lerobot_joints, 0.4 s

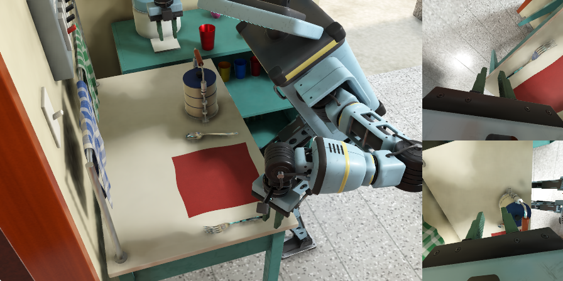R joints 161 43 -96 101 -59 104 -30, 459 -213 405, -1 0 -100, -100 0 1, 37. L joints 87 103 -45 120 98 -93 52, 354 508 234, 4 4 -100, 52 -85 -2, 26. Torso joints 304. Base. Camera 662 1095 1145, -18 -70 -69, -96 28 -3
{"right_j1.pos": 161.2, "right_j2.pos": 42.9, "right_j3.pos": -96.0, "right_j4.pos": 100.9, "right_j5.pos": -58.6, "right_j6.pos": 103.9, "right_j7.pos": -29.7, "right_grip.pos": 34, "left_j1.pos": 87.3, "left_j2.pos": 103.0, "left_j3.pos": -45.2, "left_j4.pos": 120.5, "left_j5.pos": 98.3, "left_j6.pos": -92.8, "left_j7.pos": 52.2, "left_grip.pos": 24, "t1.pos": 303.8, "forward.pos": 0.0, "left.pos": 0.0, "turn_left.pos": 0.0}

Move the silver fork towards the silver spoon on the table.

{"right_j1.pos": 161.3, "right_j2.pos": 42.9, "right_j3.pos": -95.9, "right_j4.pos": 100.8, "right_j5.pos": -58.5, "right_j6.pos": 104.0, "right_j7.pos": -29.8, "right_grip.pos": 34, "left_j1.pos": 103.8, "left_j2.pos": 97.9, "left_j3.pos": -61.9, "left_j4.pos": 119.9, "left_j5.pos": 97.8, "left_j6.pos": -93.0, "left_j7.pos": 48.1, "left_grip.pos": 24, "t1.pos": 303.4, "forward.pos": 0.0, "left.pos": 0.0, "turn_left.pos": 0.0}
